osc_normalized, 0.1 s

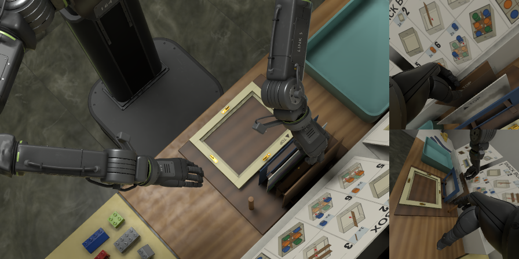R 498 -208 218, 0 0 -100, 57 82 0, 81, tips 13 -10 103, 18 89 104, 3 90 105, -11 90 102, -24 88 86. L 665 41 191, 0 0 -100, -100 -1 0, 9, tips 13 -29 105, 20 -50 105, 5 -50 106, -8 -34 56, -18 -33 50. Base. Camera 860 -317 1457, -31 16 -94, 68 73 -10

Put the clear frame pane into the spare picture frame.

[0.000, 0.000, 0.000, 0.000, 0.000, 0.000, -1.00, 0.000, 0.000, 0.000, 0.000, 0.000, 0.000, 0.000, 0.000, 0.000, 0.000, 0.000, 0.000, 0.000, 0.000, 0.000, 0.000, 0.000, 0.000, 0.000, 0.000, 0.000, 0.78, 0.000, 0.000, 0.000, 0.000, 0.000, 0.000, 0.000, 0.000, 0.000, 0.000, 0.000, 0.000, 0.000, 0.000, 0.000, 0.000, 0.000, 0.000]
